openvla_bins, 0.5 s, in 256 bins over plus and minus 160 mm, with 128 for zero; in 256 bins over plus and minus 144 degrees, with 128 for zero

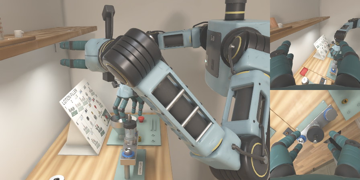R -24 99 968, 3 95 30, 71 -23 66, 67, tips 19 -42 131, 19 41 131, -19 42 131, -19 -42 131. L -96 -84 563, -42 -16 89, 91 -6 41, 112, tips 19 66 131, 19 -66 131, -19 -66 131, -19 66 131. Base. Camera 619, -3 -95 -30

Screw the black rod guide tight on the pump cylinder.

129 154 136 128 128 128 123 128 133 128 128 123 128 128 121 128 128 134 128 128 128 128 128 128 128 255 128 128 128 128 128 128 128 128 128 128 128 128 128 128 128
